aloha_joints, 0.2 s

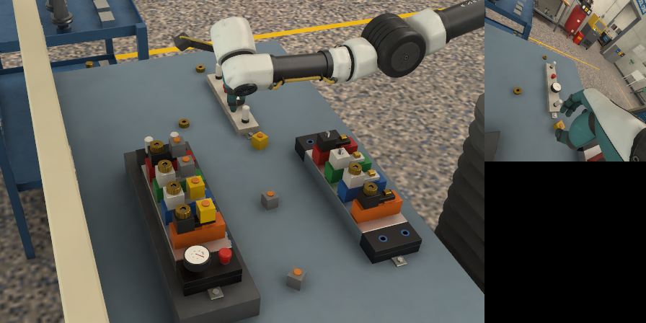R joints 72 0 25 -34 -113 115, 601 -328 140, 0 0 -100, -54 -84 0, 31, tips 15 24 124, 24 70 125, 6 70 125, -9 40 66, -21 39 59. Torso joints 354. Base. Camera 974 674 858, -28 -72 -64, -94 34 3
[1.249, -0.007, 0.438, -0.585, -1.978, 2.006, 0.32, 0.015, 0.024, 0.124, 0.024, 0.070, 0.125, 0.006, 0.070, 0.125, -0.009, 0.040, 0.066, -0.021, 0.039, 0.059, 0.354, 0.000, 0.000, 0.000]

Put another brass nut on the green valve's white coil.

[1.245, -0.010, 0.452, -0.589, -1.985, 2.004, 0.32, 0.014, 0.024, 0.124, 0.023, 0.070, 0.125, 0.006, 0.070, 0.125, -0.010, 0.040, 0.066, -0.021, 0.039, 0.060, 0.354, 0.026, -0.039, 0.000]
